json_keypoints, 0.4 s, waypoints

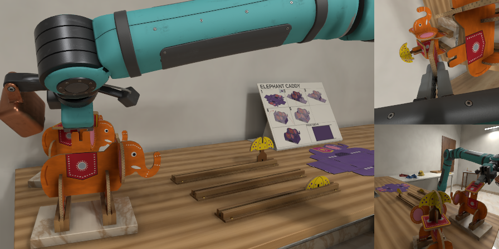R 614 560 241, 82 -29 -50, -47 16 -87, 5. Camera 19 754 348, 77 -60 -20, -61 -79 2
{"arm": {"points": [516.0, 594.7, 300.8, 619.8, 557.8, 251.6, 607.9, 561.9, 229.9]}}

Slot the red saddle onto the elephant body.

{"arm": {"points": [515.9, 596.3, 292.0, 618.7, 559.6, 241.1, 609.2, 562.9, 223.7]}}
